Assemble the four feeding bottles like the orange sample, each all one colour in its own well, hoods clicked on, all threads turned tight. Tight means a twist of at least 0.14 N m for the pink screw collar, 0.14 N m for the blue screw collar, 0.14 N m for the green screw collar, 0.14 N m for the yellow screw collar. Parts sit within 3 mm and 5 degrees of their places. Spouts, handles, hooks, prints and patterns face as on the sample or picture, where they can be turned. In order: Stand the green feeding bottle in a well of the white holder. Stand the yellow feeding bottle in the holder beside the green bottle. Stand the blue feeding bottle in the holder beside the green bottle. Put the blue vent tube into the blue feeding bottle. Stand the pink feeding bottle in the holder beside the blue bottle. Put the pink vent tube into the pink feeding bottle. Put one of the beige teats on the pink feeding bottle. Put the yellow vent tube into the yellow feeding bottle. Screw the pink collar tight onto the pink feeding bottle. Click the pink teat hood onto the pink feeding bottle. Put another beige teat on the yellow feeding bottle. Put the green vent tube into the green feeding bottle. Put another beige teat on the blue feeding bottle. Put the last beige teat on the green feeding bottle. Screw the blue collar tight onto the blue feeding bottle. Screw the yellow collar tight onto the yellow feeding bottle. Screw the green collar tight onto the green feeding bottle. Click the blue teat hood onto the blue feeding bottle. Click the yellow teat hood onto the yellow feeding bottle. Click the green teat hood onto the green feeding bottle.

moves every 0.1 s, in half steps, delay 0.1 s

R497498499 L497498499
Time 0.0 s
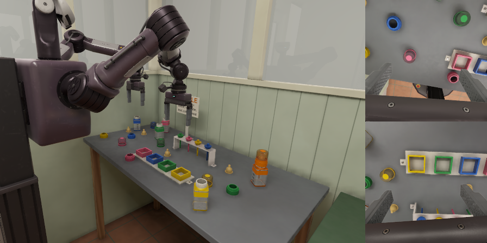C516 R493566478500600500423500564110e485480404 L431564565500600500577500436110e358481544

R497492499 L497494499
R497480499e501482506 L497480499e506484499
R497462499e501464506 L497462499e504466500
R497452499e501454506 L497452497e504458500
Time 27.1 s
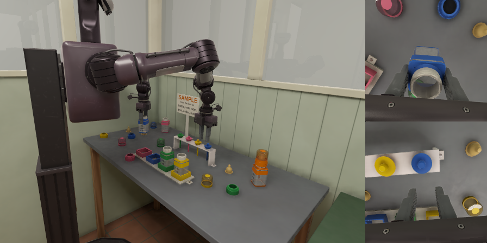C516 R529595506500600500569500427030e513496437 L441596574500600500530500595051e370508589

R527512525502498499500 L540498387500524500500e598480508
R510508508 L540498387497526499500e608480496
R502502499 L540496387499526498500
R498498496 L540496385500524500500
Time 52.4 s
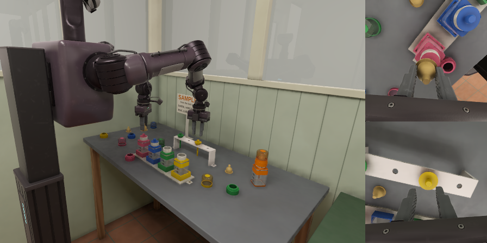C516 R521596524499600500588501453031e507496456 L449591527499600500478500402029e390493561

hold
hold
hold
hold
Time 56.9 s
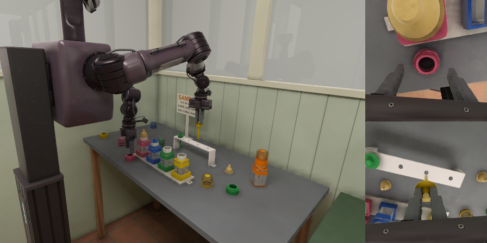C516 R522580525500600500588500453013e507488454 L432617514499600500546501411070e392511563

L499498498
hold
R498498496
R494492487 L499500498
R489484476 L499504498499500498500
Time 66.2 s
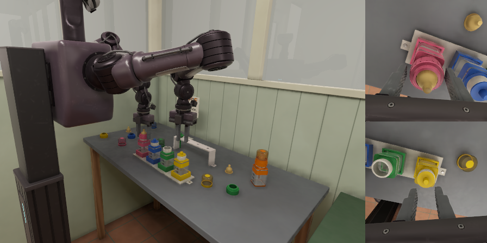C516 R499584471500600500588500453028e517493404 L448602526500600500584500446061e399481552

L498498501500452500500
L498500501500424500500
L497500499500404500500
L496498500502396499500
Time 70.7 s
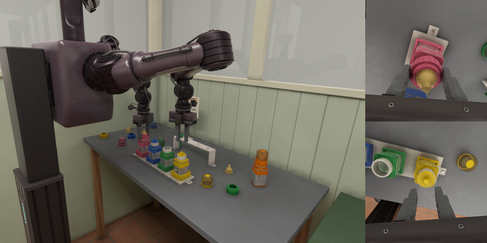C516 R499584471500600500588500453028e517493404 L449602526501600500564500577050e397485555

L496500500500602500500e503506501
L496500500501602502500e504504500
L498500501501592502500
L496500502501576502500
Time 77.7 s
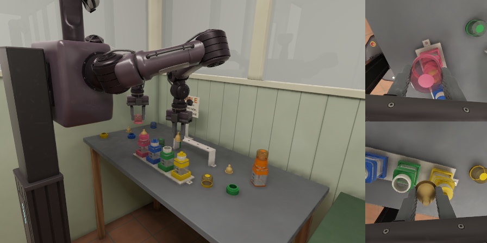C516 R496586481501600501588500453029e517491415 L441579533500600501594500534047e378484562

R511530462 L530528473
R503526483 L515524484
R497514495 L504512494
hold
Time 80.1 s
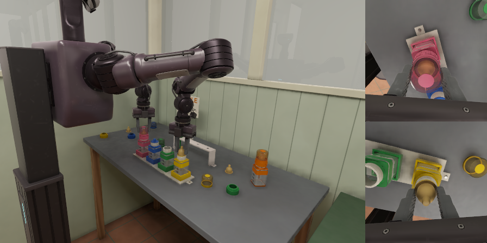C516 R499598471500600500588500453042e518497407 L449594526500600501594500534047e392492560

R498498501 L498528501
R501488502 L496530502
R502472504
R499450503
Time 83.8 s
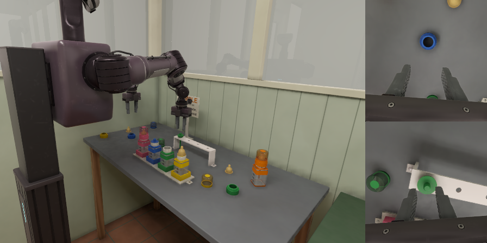C516 R498597551500600500588500453030e487504479 L417586595500600499564500577050e353492565

L457574594502478499500
L459580589502478499500
L462580581502480499500
L469572571502484499500
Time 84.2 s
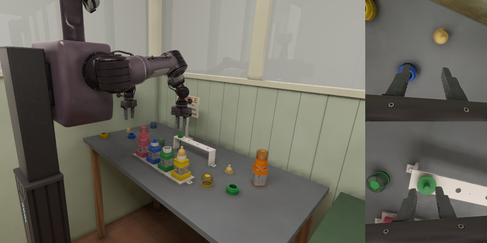C516 R498597551500600500588500453030e487504478 L408604616500600499549501587050e358501568

L479552549502488499500
L488532527502492499500
L494514511
hold
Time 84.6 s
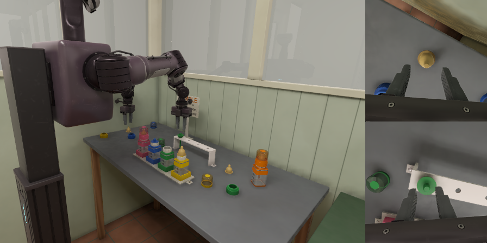C516 R498597551500600500588500453030e487503478 L403614627500600500542500591050e366510568

hold
hold
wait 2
R499500494 L502498495
R499500489 L503498492
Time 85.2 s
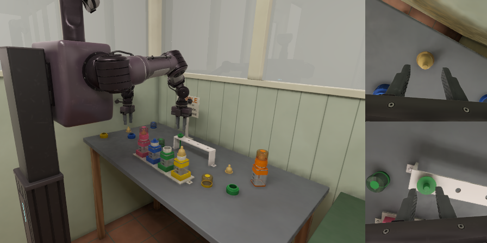C516 R498597551500600500588500453030e487504478 L403614627500600500542500591050e366511568

hold
L499496494
hold
hold
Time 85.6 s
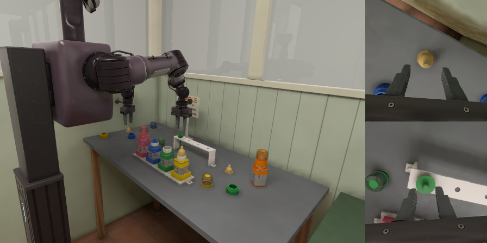C516 R498597550500600500588500453030e488503478 L404614626500600500542500591050e366510568

L500510496
R499500494 L500522496
R499508494 L500530496
R500516496 L500534496
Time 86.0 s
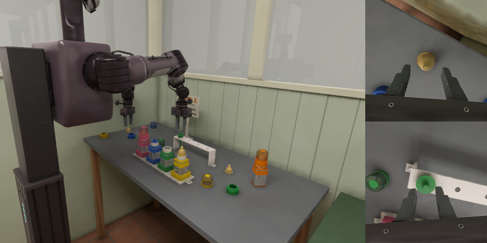C516 R498597550500600500588500453030e488503478 L404618626500600500542500591050e367512568

R498524496499500498500 L500536496
R497530495 L498532496
R497526495500500500500 L498522496
R500516496500500500480 L497514495501500502476
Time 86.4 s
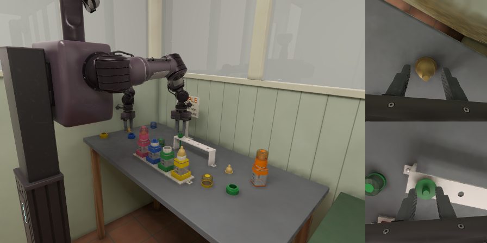C516 R498603550501600500588499453030e487507479 L404626626500600500542500591050e370517568

L499506494
R499500494
hold
hold
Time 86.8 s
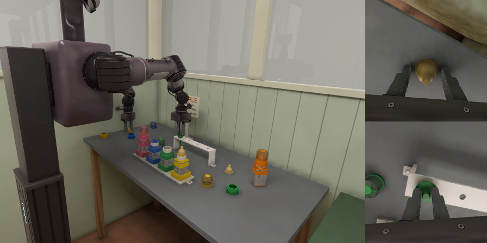C516 R498605550501600500588499453014e486508479 L404627626500600500542500591041e371519568

R500498496500500500496
R500496496 L500494496
R499486494500500500496 L500478496
R499468494501500502504 L498458496500500500496
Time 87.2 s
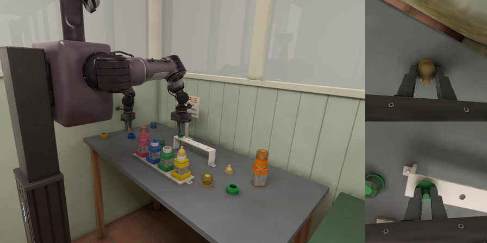C516 R498604550501600500588499453013e486508480 L404627626500600500542500591028e371519568

R499440494 L497428495
R498416492 L497408495
R497400488 L499420494
R494400483 L497448495
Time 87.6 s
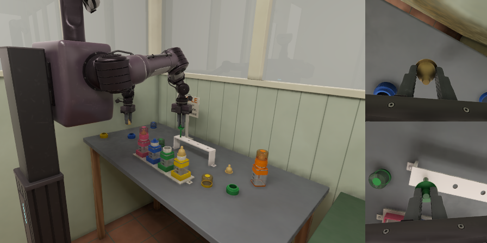C516 R498590550500600500588500453013e488501477 L404611626500600500542500591028e366510568

R491416462 L498474496
R485438439e532438450
R479466411e547446430
R472486387e560468415 L500496496
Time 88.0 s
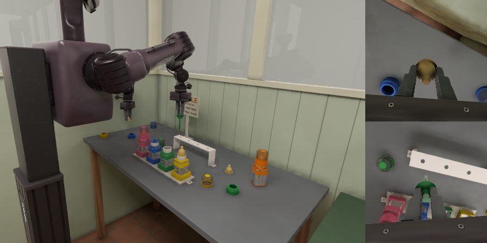C516 R495573541500600500588500453013e493487469 L404607626500600500542501591028e364506568

R469496380e557484414
R469498380500500500500e544480414 L500496496
R468500378e531476415
R469502380e526486418
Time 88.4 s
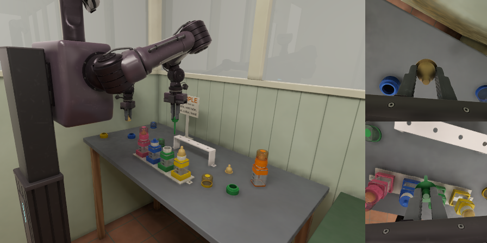C516 R489572515501600501588500453013e506480448 L404606626500600500542500591028e365506568

R470504391e524500427
R476510405e521508440
R484518432e514512463
R490522458
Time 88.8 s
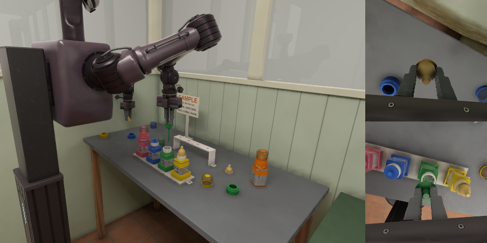C516 R483574493501600501588500453013e512478430 L404606626500600500542500591028e365506568

R495514480
hold
R499500498
hold
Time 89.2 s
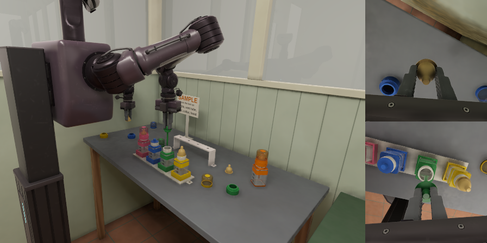C516 R482576489500600500588500453013e513480427 L404607626500600500542500591028e365506568

hold
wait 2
R502498499
hold
hold
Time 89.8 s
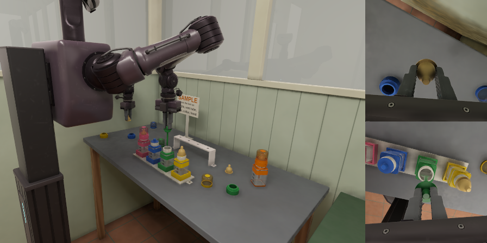C516 R482576490500600500588500453013e513480427 L404606626500600500542500591028e365506568

hold
R498514496
R498532496
R501550497
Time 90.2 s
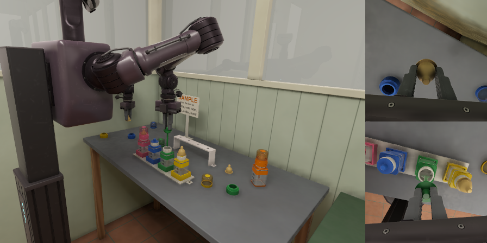C516 R482578490500600500588500453013e513481428 L404606626500600500542500591028e365506568

R501562497 L500496496
R498562496 L508490488
R498556496 L520478476
R500544496e502520519 L535460457
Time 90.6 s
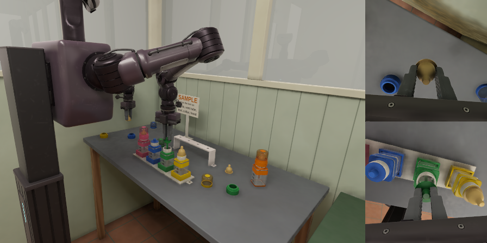C516 R482592490500600500588500453013e515487432 L405605625500600500542500591028e364506568

R500532496e499510516 L550446437
R501522497e501512511 L562436423
R501518497500500500515e503516507 L567434416
Re501508506 L569432411
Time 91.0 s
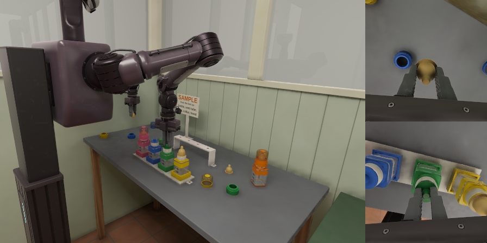C516 R482599490500600500588500453013e515491435 L417593611500600500542500591028e361499567

L567436410
R498500496 L565442406
L563452403e533468491
L560468400e540472491
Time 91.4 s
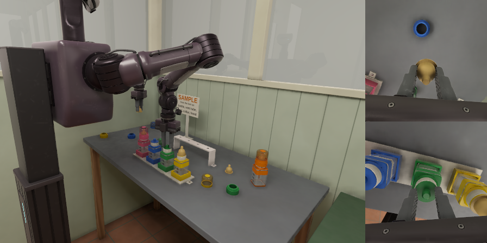C516 R482599490500600500588500453028e515492435 L432580591500600500542500591028e364493566

R501496497 L559484398e545474488
R499490498 L556494397499500498500e549476486
R502480499 L554496396
R508466498 L548500394
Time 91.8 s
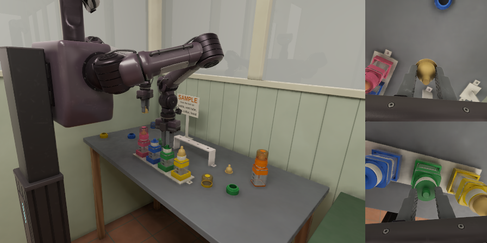C516 R482598490500600500588500453028e515491435 L445577569500600500542500591028e372486563

R521456497500500500522 L546500393
R547462496 L544498390e563482475
R573474497 L541500389e567478469
R595490496 L539504388e564494473
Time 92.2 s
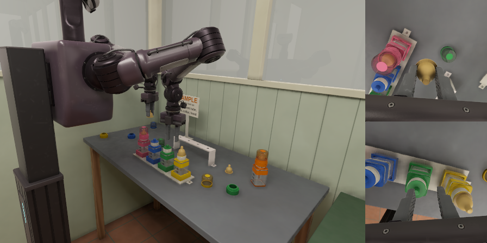C516 R490590490500600500588500453042e515488429 L455577546500600500542500591028e384484560

R611502497 L534512387e568506471
R616516499e511528480 L531528391e572518469
R616528498e512538492 L527542395
R613544497e512548503 L518550410
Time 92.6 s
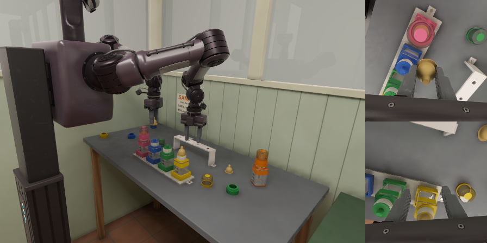C516 R515592489500600500588500453050e517490422 L463582521500600500542500591028e399484553

R611552497e509546516 L512548431
R611556497e507554525 L505538458
R607556499e503556540 L499522483
R597554500e500554544 L497508495
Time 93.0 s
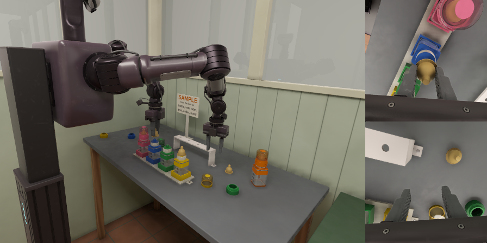C516 R541604488500600500588500453050e519500424 L466591508500600500542500591028e411491548

R582546502e496548548
R555534499
R531520501 L496498500
R513506500
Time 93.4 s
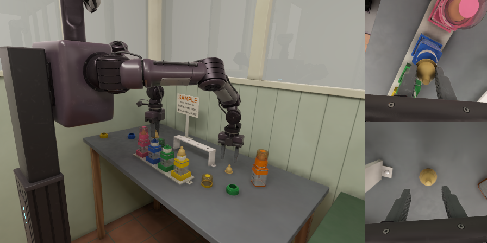C516 R557613488500600500588500453050e519510432 L466592507500600500542500591028e411492547

hold
hold
R496498502
hold
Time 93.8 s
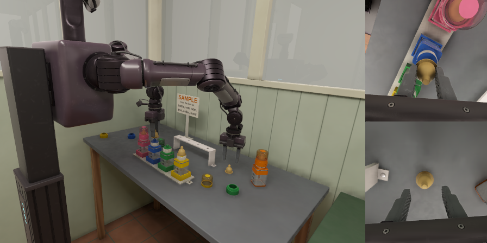C516 R559614488500600500588500453050e518511433 L466592507500600500542500591028e411491547

hold
hold
R495496498 L496500500
R493496499 L495500503
R494496501
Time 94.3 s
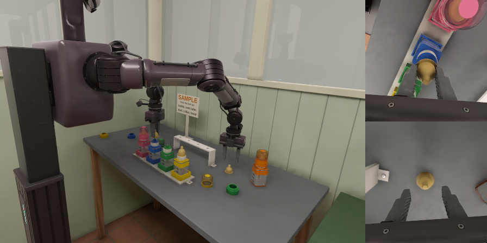C516 R558614488500600500588500453050e518511433 L466592507500600500542500591028e411492547

L495498503
hold
hold
R496510500
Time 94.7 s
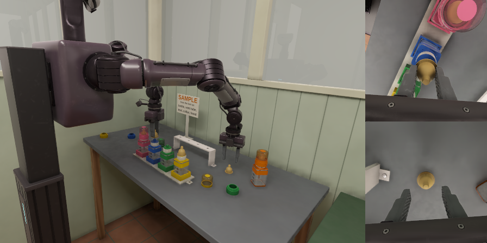C516 R558614489500600500588500453050e518510433 L465592508500600500542500591028e411492548

R496524500 L497500499
R496532500 L497506499
R497536499 L497514499
R497536499500500500500 L499516498
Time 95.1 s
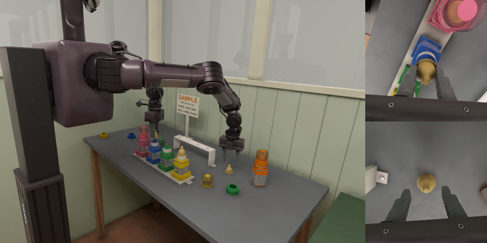C516 R558619489500600500588500453050e518513435 L465593508500600500542500591028e411492548

R496532500 L497516499
R497522499 L497516499
R497514499500500500476 L497516499500500500520
L496510502
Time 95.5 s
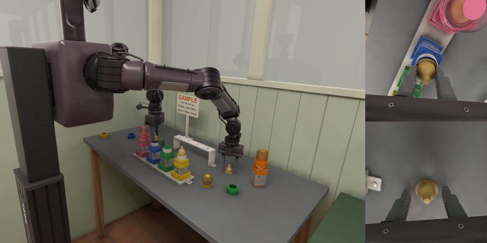C516 R558626489500600500588500453050e517518438 L466597508500600500542500591028e412494548

R495500498
L497498499
hold
R497496499
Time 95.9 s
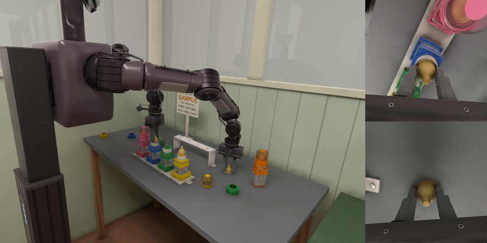C516 R558627489500600500588500453029e517519438 L466598508500600500542500591035e412495548

hold
R497498499500500500496
R495496498
R482486499 L496488500
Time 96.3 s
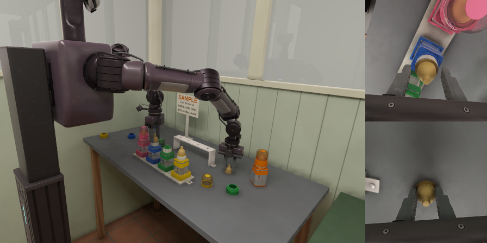C516 R558627489499600500588500453029e517519438 L466598508500600500542500591048e412495547

R467472500 L496476500
R443454500 L496456500
R419436500 L495440503500498500500
R401424499 L489436514500492500500
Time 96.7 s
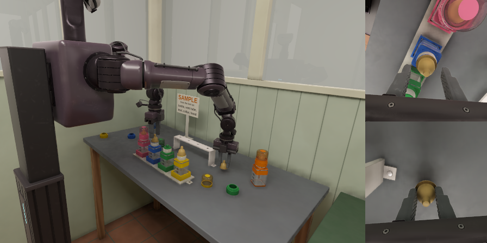C516 R549620489500600500588500453029e519514432 L466591508500600500542500591048e411492548

R390420500 L478442530500484500522
R388422501 L468460554500470500500
R389422503 L457478575500458500500e439488535
R389424503e496464495 L447494590500450500500e429480533
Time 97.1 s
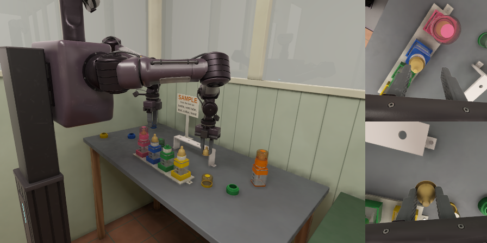C516 R526603489500600501588500453029e520505421 L461581517500600500526500597049e402486552

R387426503e493450508 L441498597500446500500e423488533
R382436501e489448520 L439500598500444500500e421504534
R379454500e486450533 L438504599500444500500
R390486500e489474543 L440516600500444500500
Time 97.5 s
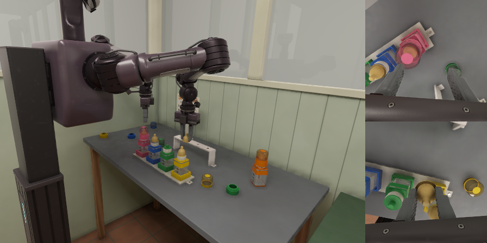C516 R501588490500600500588500453029e519495421 L448580538500600500484500599070e385484560

R405516500 L443534601501444502500
R432528500 L445550596501446502500
R461524500 L446562593502448499500
R482514499 L447568590502450499500
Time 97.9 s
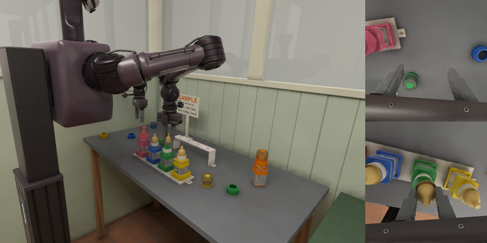C516 R483591490500600500588500453029e517493430 L436589560500600499445501583070e369491565

L446568589501450502500
L446568589501450502500
L448568588502450499500
L453566579502454499500
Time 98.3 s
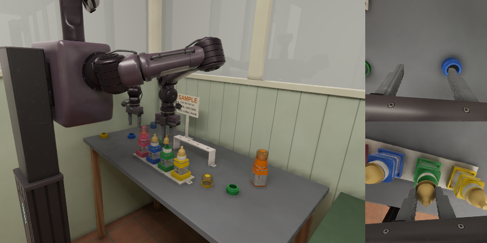C516 R482592490500600500588500453029e517494432 L424605581499600499417500556070e360500568

L459558569502460499500
L470542549502470499500
L482524528502482499500
L493508510
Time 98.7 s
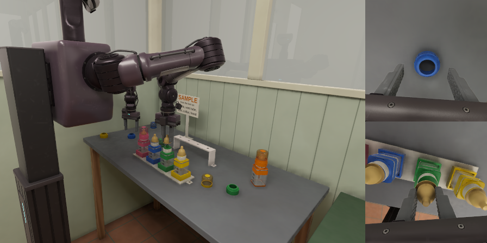C516 R482592490500600500588500453029e517494432 L416617595500600499405500532070e358508568

hold
hold
L501498497
hold
R500500496
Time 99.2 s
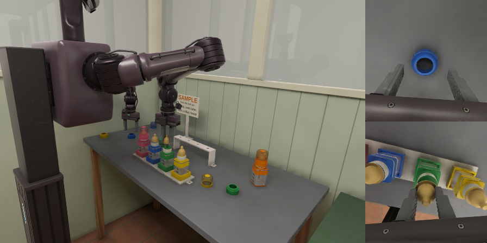C516 R482592490500600500588500453029e517494432 L415618596500600500405500530070e357509568

R502500495
hold
hold
hold
R499506498 L499516498
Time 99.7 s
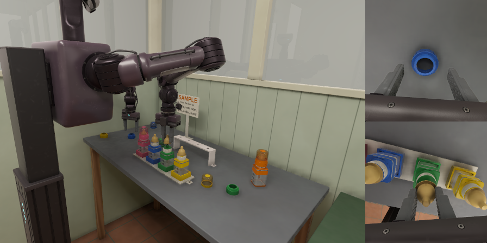C516 R482592490500600500588500453029e517494431 L416618596500600500405500530070e358509568

R499514498 L501534497
R499518498 L501540497
R499516498 L501532497
R498516496 L501524497
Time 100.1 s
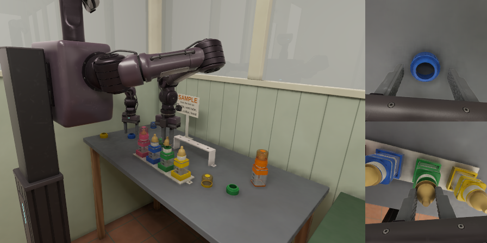C516 R482595490500600500588500453029e517496432 L416624596500600500405500530070e360512568

R500516496502500499520 L498516496500500500473
R500510496
hold
R499500498 L501498497
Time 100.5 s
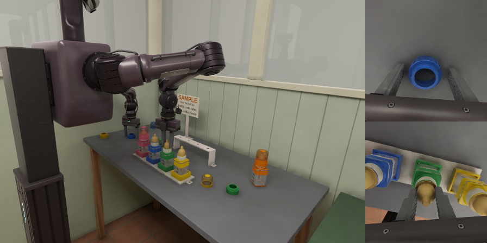C516 R482598490500600500588500453034e517498432 L416628596500600500405500530070e361514568

hold
hold
R499496498 L500496496500498500500
R499484498 L507486486500490500492
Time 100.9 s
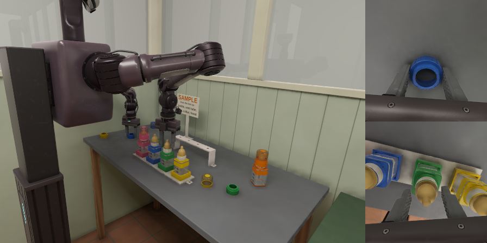C516 R482598490500600500588500453049e517498432 L416628596500600500405500530049e361514568

R501468497 L514472474500480500500
R503442492500498500500 L526450451501464502500e503482501
R508420483500494500522e491448471 L537432428500450500500e502476499
R521420464500486500500e493448446 L546420413500438500500
